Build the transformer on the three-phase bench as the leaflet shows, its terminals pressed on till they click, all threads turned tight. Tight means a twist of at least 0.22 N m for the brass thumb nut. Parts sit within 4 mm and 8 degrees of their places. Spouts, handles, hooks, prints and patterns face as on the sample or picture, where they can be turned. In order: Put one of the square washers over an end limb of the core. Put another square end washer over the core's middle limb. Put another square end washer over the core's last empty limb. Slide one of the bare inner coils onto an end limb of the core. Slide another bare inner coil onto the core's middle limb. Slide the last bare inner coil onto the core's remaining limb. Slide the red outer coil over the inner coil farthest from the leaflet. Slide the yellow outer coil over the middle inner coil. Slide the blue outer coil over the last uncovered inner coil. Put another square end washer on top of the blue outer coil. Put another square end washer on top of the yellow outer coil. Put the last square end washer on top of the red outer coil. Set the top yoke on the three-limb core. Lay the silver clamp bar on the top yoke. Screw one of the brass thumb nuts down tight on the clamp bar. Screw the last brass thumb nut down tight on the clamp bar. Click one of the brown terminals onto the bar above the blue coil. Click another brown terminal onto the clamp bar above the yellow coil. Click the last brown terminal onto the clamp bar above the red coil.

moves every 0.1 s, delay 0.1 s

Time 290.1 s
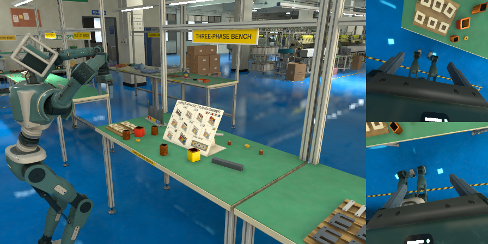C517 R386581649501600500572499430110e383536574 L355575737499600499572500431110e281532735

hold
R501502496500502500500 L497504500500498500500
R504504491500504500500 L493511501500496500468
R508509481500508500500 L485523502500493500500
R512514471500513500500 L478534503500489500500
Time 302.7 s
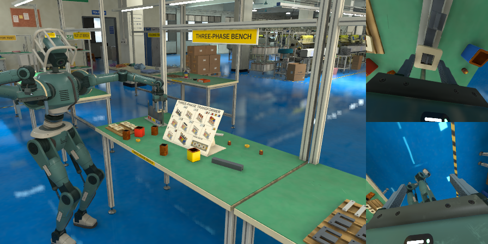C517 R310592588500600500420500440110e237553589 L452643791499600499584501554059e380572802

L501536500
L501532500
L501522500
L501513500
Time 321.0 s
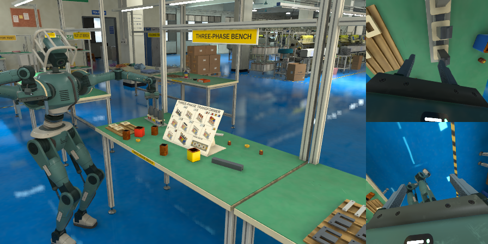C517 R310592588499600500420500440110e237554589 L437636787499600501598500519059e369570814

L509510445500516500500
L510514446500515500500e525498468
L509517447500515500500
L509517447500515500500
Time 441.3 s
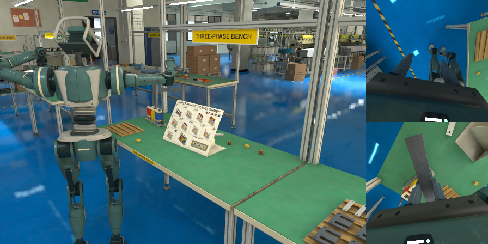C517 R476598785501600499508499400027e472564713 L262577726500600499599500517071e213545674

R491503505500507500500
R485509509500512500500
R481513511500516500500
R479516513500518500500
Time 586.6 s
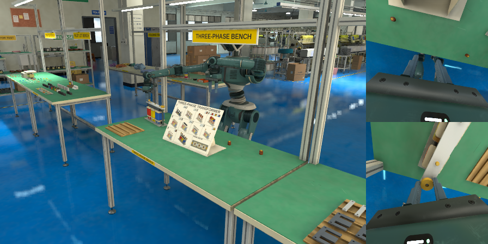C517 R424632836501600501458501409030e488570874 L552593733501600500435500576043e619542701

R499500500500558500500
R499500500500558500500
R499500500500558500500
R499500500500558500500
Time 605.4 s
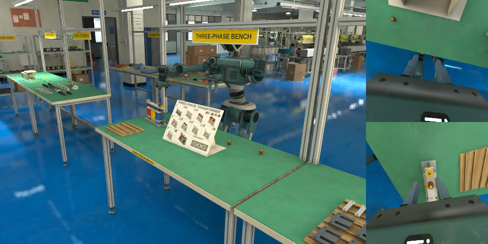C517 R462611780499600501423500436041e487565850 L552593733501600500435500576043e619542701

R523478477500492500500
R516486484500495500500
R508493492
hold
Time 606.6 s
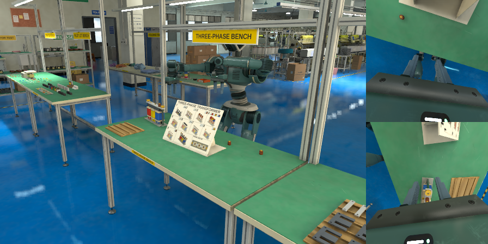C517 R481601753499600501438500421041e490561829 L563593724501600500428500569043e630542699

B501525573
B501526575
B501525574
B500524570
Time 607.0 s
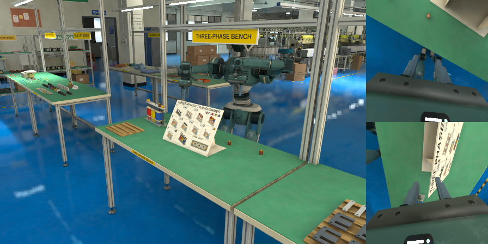C517 R506601719499600501456500410041e499561797 L592593709501600500415500552043e662542698

B500521562
B500517550
B501512537
B501507522
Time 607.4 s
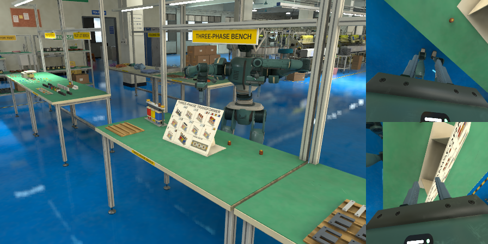C517 R531601697499600501472500404041e512561770 L618593701500600501407500537043e690542703

B501503510
B503502512
B507504524
B511508541
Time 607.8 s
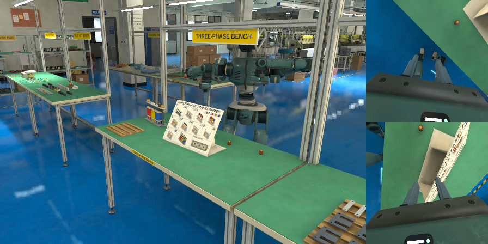C517 R537601692499600500476500403041e515561763 L623592700501600500406500533043e697542704

B515511554
B518513565
B520514571
B520515575
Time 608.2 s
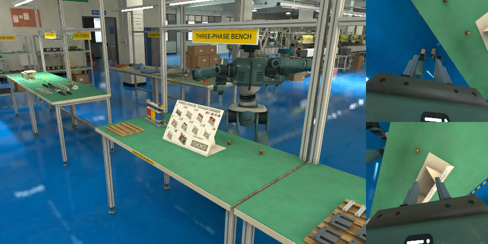C517 R560601670499600500493500400041e525561740 L644593692500600500401500517043e714542709

B520515575
B520514572
B518512566
B515511556
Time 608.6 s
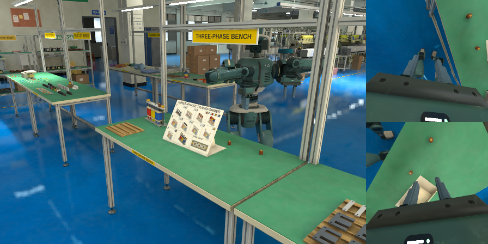C517 R595601649499600500514500401041e546561709 L672593688500600501400500496043e737542719

B512508544
B508505529
B504502514
R498500500
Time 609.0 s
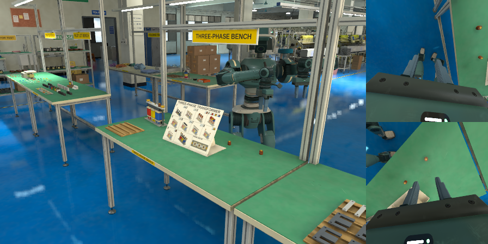C517 R615601640499600500525500403041e562561693 L687593688500600501401500484043e749542728

hold
hold
hold
R501510500
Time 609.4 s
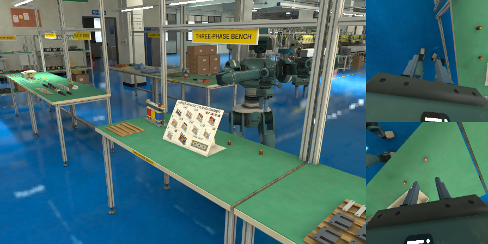C517 R614601640499600500525500403041e562561692 L687593688500600501401500484043e750542728

R501522501
R501538501
R502550501
R503557502500499500500
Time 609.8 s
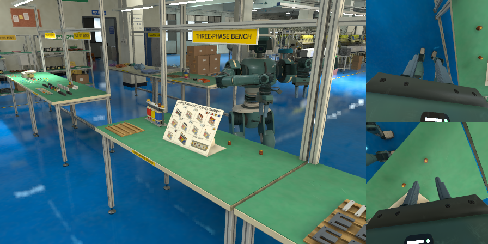C517 R615612641499600500525500403041e562565692 L687593688500600501401500484043e750542728

R503558502
R503558502
R503558502
R503557501500499500500
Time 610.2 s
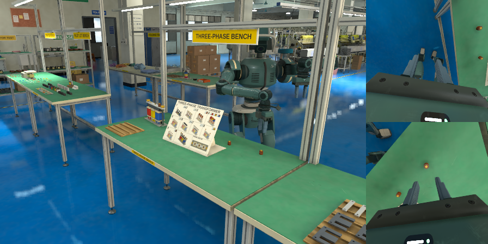C517 R616636642499600500527500404041e562576693 L687593688500600501401500484043e750542728

R503554501
R502543501
R501530501
R501515501
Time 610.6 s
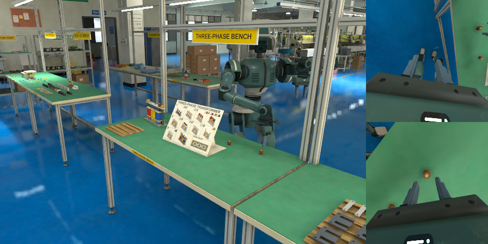C517 R617657642499600500528501404041e566585695 L687593688500600501401500484043e750542728

hold
hold
hold
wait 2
R500506500
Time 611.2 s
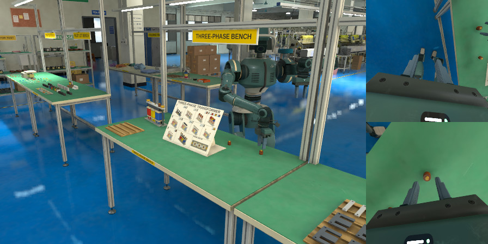C517 R617659643499600500528500404041e567587695 L687593688500600501401500484043e750542728

R500513500500500499500
R500515500
R500512499
R500507500
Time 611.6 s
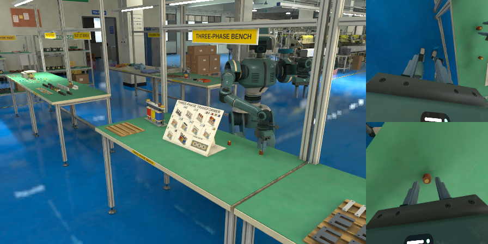C517 R617664642500600500527500404041e568589696 L687593688500600501401500484043e750542728

hold
hold
R500500500500500500460
hold
hold
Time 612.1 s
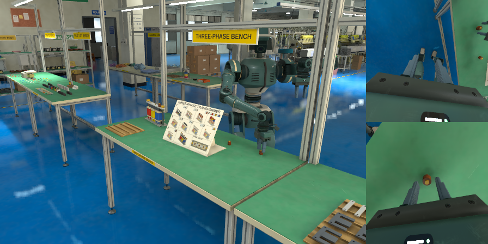C517 R617665643500600500528500404038e568590696 L687593688500600501401500484043e750542728

hold
hold
hold
hold
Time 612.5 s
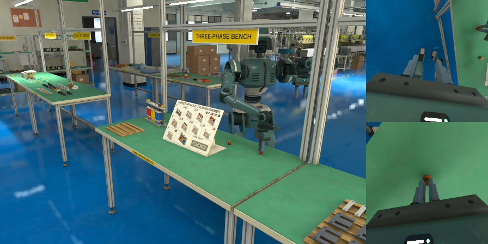C517 R617665643500600500528500404009e568590696 L687593688500600501401500484043e750542728

hold
R499495500
R498486501
R492474502500502500500
R483463505500504500500
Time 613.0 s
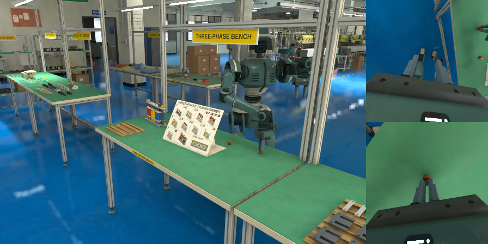C517 R617662643500600500528500404009e567588696 L687593688500600501401500484043e750542728

R474457506500506500500
R469455508501508500500
R467455509501508500500
R467456509501508500500
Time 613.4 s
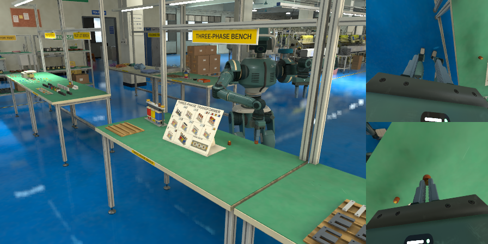C517 R607646645500600499520500402009e555581698 L687593688500600501401500484043e750542728

R466456509501508500500
R466456508501509500500
R466455508500509501500
R466455508500508501500
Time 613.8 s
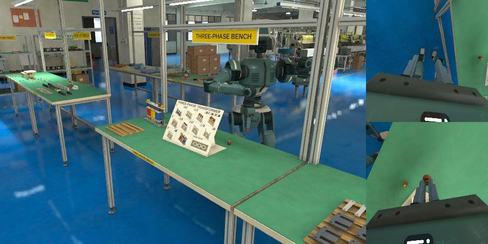C517 R593627648500600500507500400009e542573703 L687593688500600501401500484043e750542728

R466455509500508500500
R466456509501508500500
R465457509501509500500
R464459508501509500500
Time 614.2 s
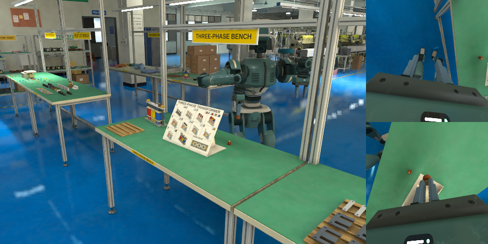C517 R579608652499600500495500400009e532566710 L687593688500600501401500484043e750542728

R460467509500510500500
R455479511500511500500
R450490512500513500500
R447499512500513500500
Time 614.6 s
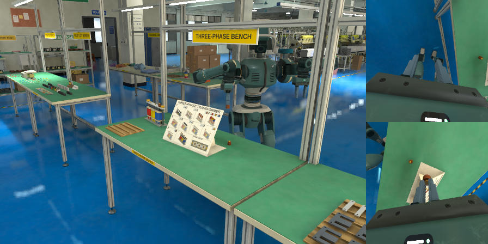C517 R562594656500600500481500402009e525561717 L687593688500600501401500484043e750542728

R446506512500513501500
R446512512500513501500
R447517512500513500500
R448520511500513500500
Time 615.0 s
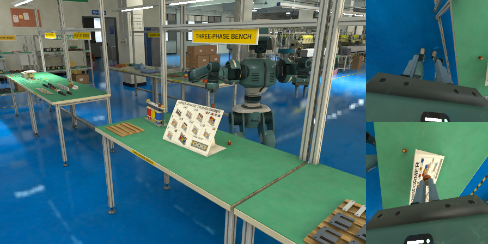C517 R540596661499600500462500407009e517562730 L687593688500600501401500484043e750542728

R449521511500513500500
R450521511500513500500
R449522512500513501500
R449521512500513501500
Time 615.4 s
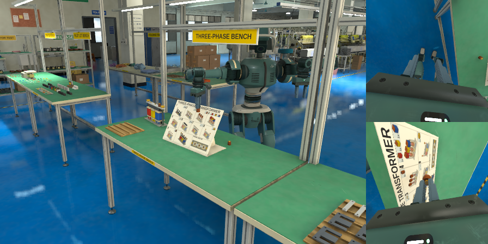C517 R518604666500600501445500416009e512562740 L687593688500600501401500484043e750542728

R449521511500513501500
R450521511500512500500
R457518509500510500500
R468513507500508501500
